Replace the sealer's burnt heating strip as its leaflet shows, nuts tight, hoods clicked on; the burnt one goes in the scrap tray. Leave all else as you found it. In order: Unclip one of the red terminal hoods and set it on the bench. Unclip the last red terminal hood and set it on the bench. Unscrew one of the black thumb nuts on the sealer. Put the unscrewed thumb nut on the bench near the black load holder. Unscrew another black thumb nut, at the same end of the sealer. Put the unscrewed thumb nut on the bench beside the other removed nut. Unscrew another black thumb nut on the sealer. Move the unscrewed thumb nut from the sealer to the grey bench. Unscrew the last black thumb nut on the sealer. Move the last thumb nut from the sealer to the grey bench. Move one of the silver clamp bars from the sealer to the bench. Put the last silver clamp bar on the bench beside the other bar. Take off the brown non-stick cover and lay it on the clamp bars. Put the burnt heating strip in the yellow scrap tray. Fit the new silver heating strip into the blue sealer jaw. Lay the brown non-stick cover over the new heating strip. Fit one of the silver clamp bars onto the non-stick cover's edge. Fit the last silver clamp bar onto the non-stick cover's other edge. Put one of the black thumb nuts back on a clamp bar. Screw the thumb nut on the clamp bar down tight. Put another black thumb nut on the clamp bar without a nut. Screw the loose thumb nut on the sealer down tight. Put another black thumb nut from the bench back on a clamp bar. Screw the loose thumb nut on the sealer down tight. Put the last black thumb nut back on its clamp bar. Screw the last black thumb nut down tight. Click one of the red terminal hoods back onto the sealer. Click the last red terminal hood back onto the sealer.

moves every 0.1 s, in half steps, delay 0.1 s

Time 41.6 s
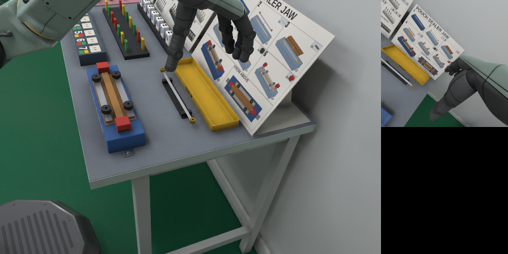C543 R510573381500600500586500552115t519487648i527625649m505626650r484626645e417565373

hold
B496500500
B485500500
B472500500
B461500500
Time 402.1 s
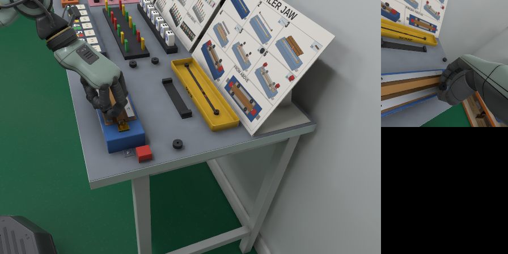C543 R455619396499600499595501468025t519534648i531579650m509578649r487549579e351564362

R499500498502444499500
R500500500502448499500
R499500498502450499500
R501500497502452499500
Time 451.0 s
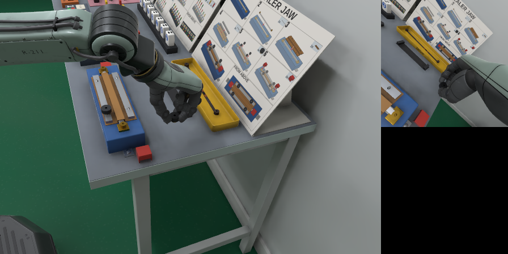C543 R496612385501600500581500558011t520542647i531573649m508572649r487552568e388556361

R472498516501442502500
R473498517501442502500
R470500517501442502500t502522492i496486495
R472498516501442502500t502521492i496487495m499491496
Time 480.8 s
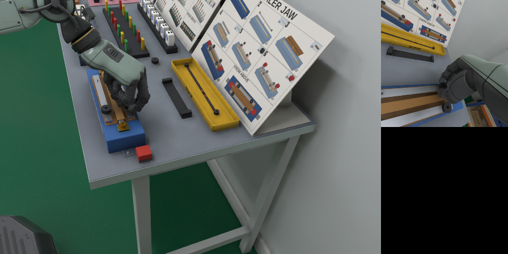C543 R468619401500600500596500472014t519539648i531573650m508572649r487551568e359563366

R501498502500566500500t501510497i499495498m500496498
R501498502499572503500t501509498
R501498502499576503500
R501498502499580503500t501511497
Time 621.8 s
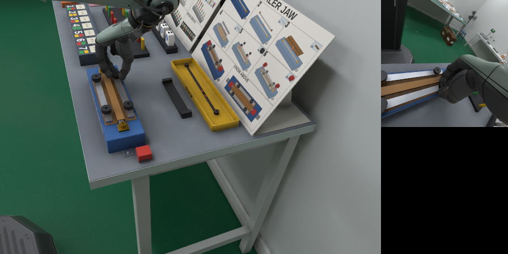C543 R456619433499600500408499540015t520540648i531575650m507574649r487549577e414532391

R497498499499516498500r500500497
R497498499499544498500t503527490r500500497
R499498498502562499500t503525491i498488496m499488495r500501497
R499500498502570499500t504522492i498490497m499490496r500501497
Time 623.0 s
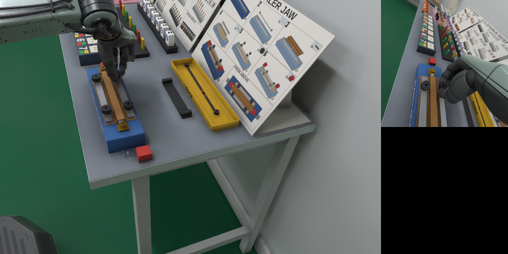C543 R455619432500600500519500598015t519540648i531574649m508574649r486552567e375560371

R498500501500562500500i498491497
R499500503499558498500t504517495i498492498m499492497
R499498503498554497500t504515496i499493498m499493498
R499498503499552498500t504514496m500494498
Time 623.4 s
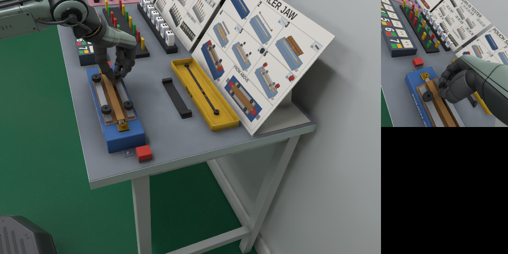C543 R455619432499600500563500578014t519540648i531573650m508573649r486552567e363562368

R499500503499550498500t503512496i499494498m500495498
R499500503499550498500t503510497i499496498m500496498
R499500503499550498500t503508498m500497499
R499500503499550498500t503507498i499497499
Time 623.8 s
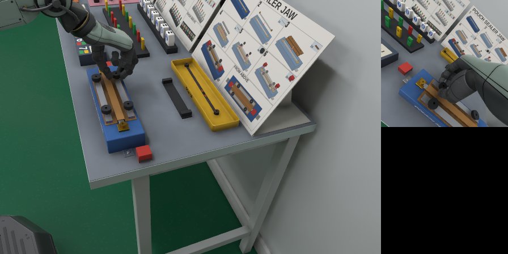C543 R455619432499600501588500547014t519540648i531573650m508574649r486552567e358563367

R502500503497552499500t503511497i498495499m500495498
R502500503497554499500t503513496i498493498m500494497
R502500503497558499500
R502500503498562501500i499494498
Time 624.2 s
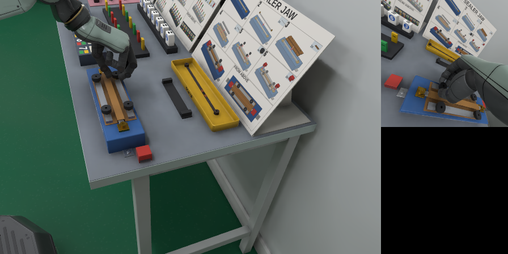C543 R455619433500600501600500508015t519540648i531574650m508574649r486552567e359563370

R502498503498566501500i499494498
R502498503497570499500t504515496i499493498m500494498
R502500503497574499500
R502498503498578501500t504515495
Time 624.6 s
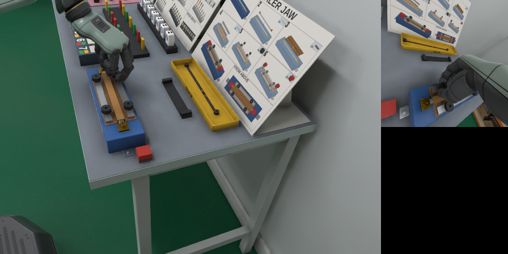C543 R455619433500600501591500458014t519540648i531573649m508573649r486552567e365560379

R504498502497580502500
R504500502497580502500t504513496i498494498m500494498
R504498502498580501500
R504498502499576503500t504512497i499494498m500495498
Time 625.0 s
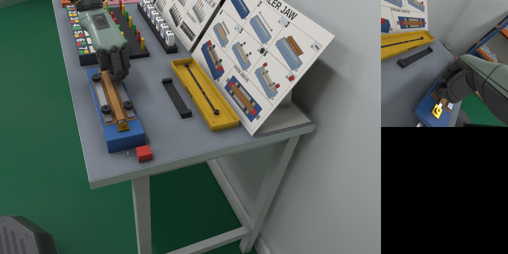C543 R455619433501600501550500413014t519540648i531574650m508574649r486552567e378553394

R504498499498568504500t503509498i499495499m500496499
R503498501497544502500t501503499i500498499m500499499
R503498501498518501500t500500499i500501500m500501500
Rt500499500
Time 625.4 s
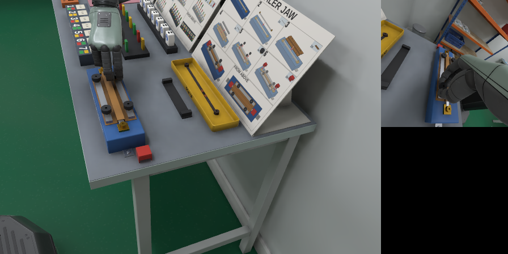C543 R455619434501600500504500400015t519540648i531574650m508574649r486552567e390543405

Ri500501500m500501500
Rt501499500i500501500
Rt501498500i500503500m500503500
R500500500501494502500m500503500
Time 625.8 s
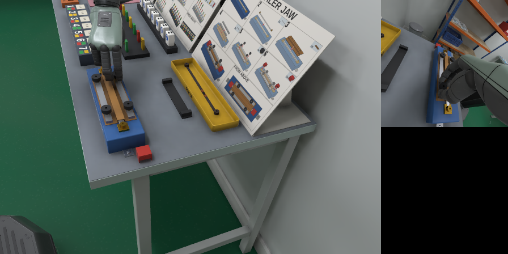C543 R455619433501600500501500400019t519538648i531575650m507576649r486552567e391542405

R500500500501468502500
R499500498500440500500
R496500498499426498500
R496500498499420498500t500498500r500498505
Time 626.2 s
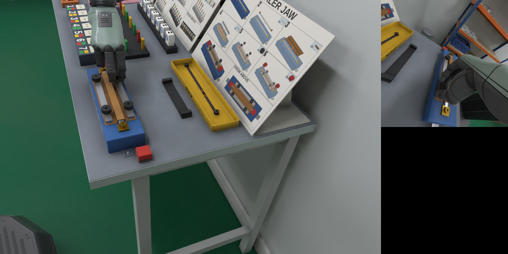C543 R456619434499600501525501403023t519536648i531578650m507579649r486552567e385547401

R497500499499420498500r501497508
R499502498500420500500m501500500r501497508
R499502498502420499500r500499506
R498500497501422497500i500501500r500499505
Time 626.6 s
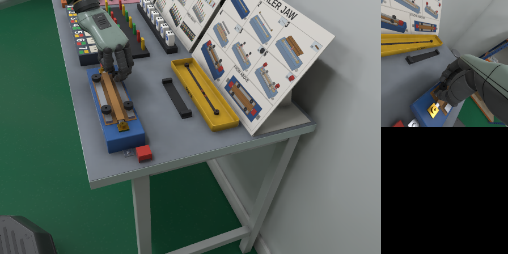C543 R455619434499600500577501436025t519535648i531578650m508579649r487549575e371557387

R496500498501426497500
R498500497502432499500
R499502498502436499500
R501502497502440499500
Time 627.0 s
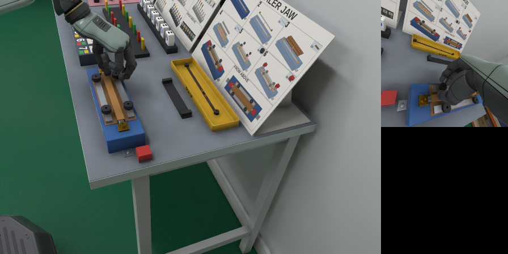C543 R455619433500600499599500487025t519534648i531579650m508579649r487548579e362562374

R501500497502444499500
R501500497502446499500
R501500497500448500500
R502500499501450502500
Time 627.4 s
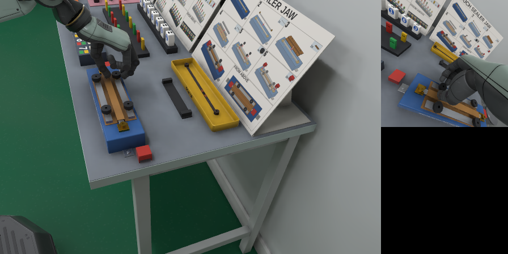C543 R455619433500600500595500532025t519534648i531579650m508579649r487548579e358563368

R502500499503450501500
R502502499502450499500
R500502500500448500500
R499500498501446502500
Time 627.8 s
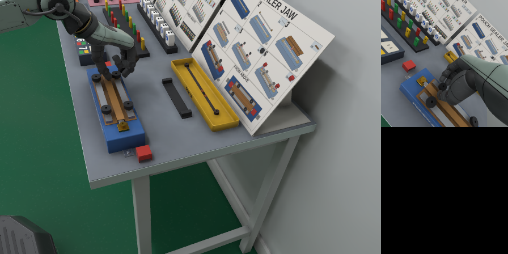C543 R455619433501600500575500566025t519534648i531579650m508579649r487548579e360563367

R501500497501444502500
R503500498500442500500
R502500499498436501500
R500500500499430503500
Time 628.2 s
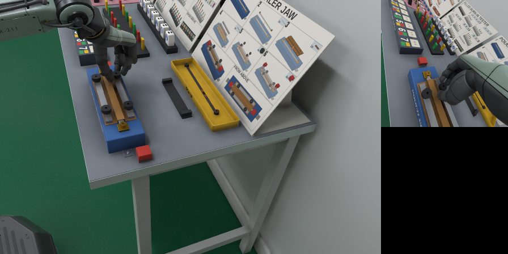C543 R455619432501600500541499591025t519534648i531579650m508579649r487548579e368561369

R503500501499426503500
R503500501498424501500
R502500499498420501500
R502500499499418503500
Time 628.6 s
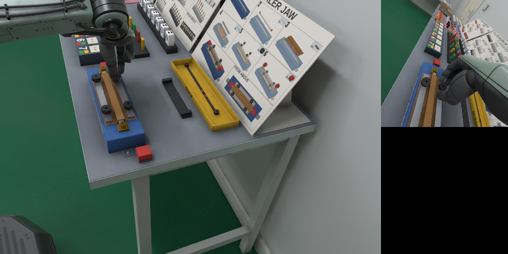C543 R456619433501600500485500599025t519534648i531579650m508579649r487548579e384556374

R503498501499420503500
R501498502498424501500
R500498500498428501500t500503500i500497500m500497500
R500498500497434502500i500496500m500496500
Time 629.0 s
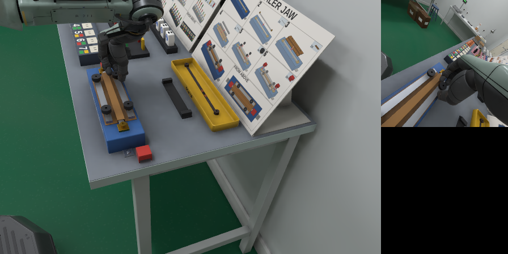C543 R456619433501600501431500572025t519534648i531579650m508579649r487548579e402545382

R500498500497444502500t500503500i500496500m500496500
R498498501498468501500t500503500i500496500m500501500
Ri500501500
Rt500499500i499499500m500499500
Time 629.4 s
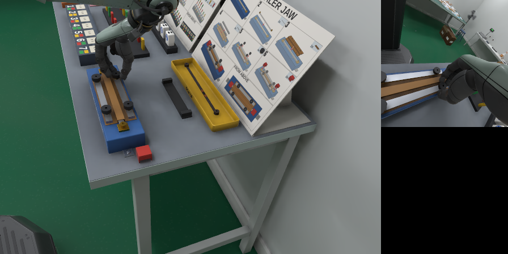C543 R456619433500600501408499540019t519537648i531576650m508575650r487548579e413533391

Rt502514496i498492498m499491498r500501498
R500500500499508498500t503527490i498485495m499485494r500500496
R500502500499534498500t504535485i498482493m499483492
R499500498500556500500t504533486r500500497
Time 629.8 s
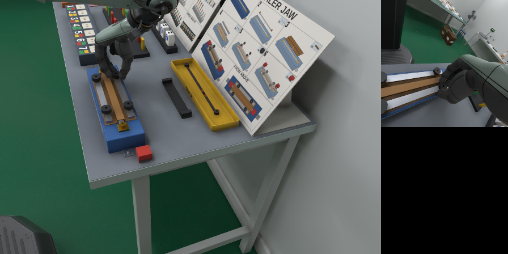C543 R456619433500600500409500542015t519539648i530574650m508573649r487549578e412534390

R499500498500568500500t504533486i497482493r500500497
R499500498500574500500m499484493r500500497
R499500498502578499500m499485493r500501497
R497500499502582499500t504531487i496483494m499485494r500501497
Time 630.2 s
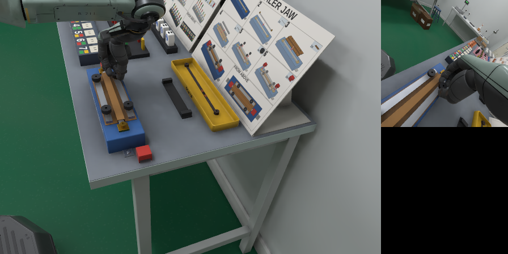C543 R456619432500600499440501580014t519540648i532574649m508573649r487548573e400547381

R497500499502582499500t504530488i497484494m499486494r500501497
R497500499502582499500t504528489i497485495m499487495r500501497
R498500501502578499500t503527490m499488495r500501497
R498500501499574498500t503526490i497486495r500501498
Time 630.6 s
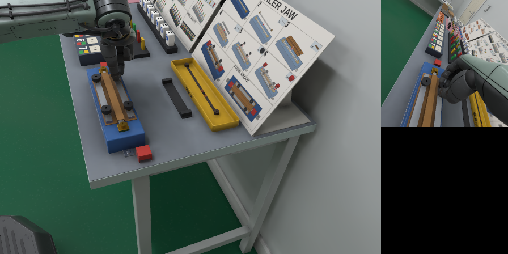C543 R455619432500600500499500600014t519540648i531574650m508572649r487550570e381557372

R498500501499570498500t503525491m500489495r500502498
R498500501501566497500t503524491m500490495
R498500501502562499500t503523492i498487496
R499500503500556500500m500490496
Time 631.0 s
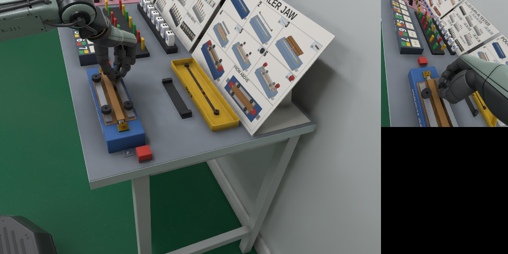C543 R455619432500600500550500586014t519540648i531574650m508572649r486552567e366562369

R499500503499554498500t503524491i498486495
R499500503499552498500t503525491
R499500503499552498500
R501500502499550498500t504524492i498488496
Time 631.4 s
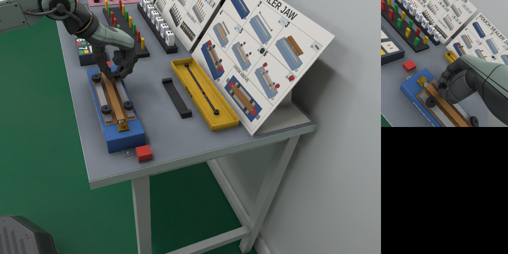C543 R455619433499600500582500558014t518540648i531573650m508573649r486552567e359563367

R501500502499550498500
R501500502499554498500
R501500502500556500500t506521493i498491497m499490495
R501500502500558500500t507515495i498494498m500492496
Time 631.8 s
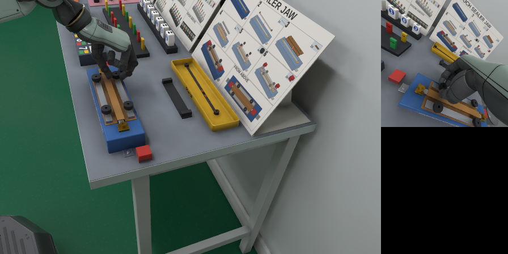C543 R455619433500600500598500521014t516539648i531572649m508574650r486552567e358563369

R501500502500562500500t508518495i498494498m500490496
R501500502498564501500t509521493i498492497m500489495
R501500502498570501500t510528490i498489496m499485494
R501500502498576501500t510527490
